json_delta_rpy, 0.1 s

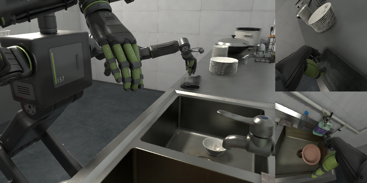R 460 -207 1109, 0 0 -100, 91 -42 0, 96, tips 15 -12 123, 21 106 124, 4 106 125, -13 107 122, -28 104 102. L 388 768 858, 0 3 -100, -16 -99 -3, 25, tips 15 -28 124, 21 -68 125, 4 -69 125, -13 -70 121, -28 -72 109. Camera 702 -600 1248, -43 83 -35, 89 45 -1

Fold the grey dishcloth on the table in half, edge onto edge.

{"left": {"position": {"x": -9.9, "y": 7.7, "z": 7.0}, "rotation": {"roll": 0.0, "pitch": 0.0, "yaw": 2.5}, "grip": 0.29, "thumb": {"thumb_x": 0.0, "thumb_y": 1.5, "thumb_z": 0.4}}}
